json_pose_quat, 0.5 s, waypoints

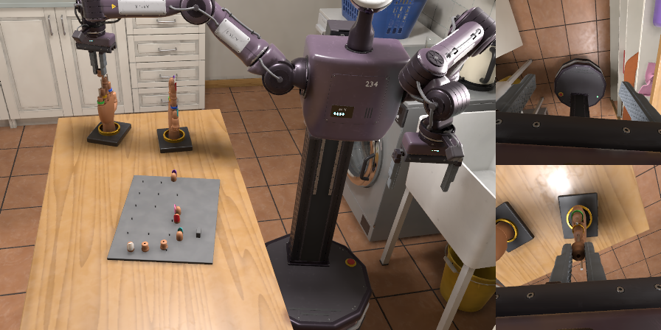R -41 -785 1135, 0 0 -100, -18 -98 -1, 16. L 538 61 1184, 0 0 -100, 0 -100 0, 110. Base. Camera 1379 -353 1829, -81 3 -59, 0 100 6
{"right": {"position": [-0.041, -0.785, 1.135], "rotation": [0.002, -0.996, 0.090, -0.001], "gripper": 0.016}, "left": {"position": [0.538, 0.061, 1.184], "rotation": [0.001, -1.000, 0.000, 0.001], "gripper": 0.110}, "base": [0.000, 0.000, 0.000]}

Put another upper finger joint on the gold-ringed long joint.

{"right": {"position": [-0.041, -0.785, 1.121], "rotation": [0.002, -0.996, 0.090, 0.000], "gripper": 0.000}}
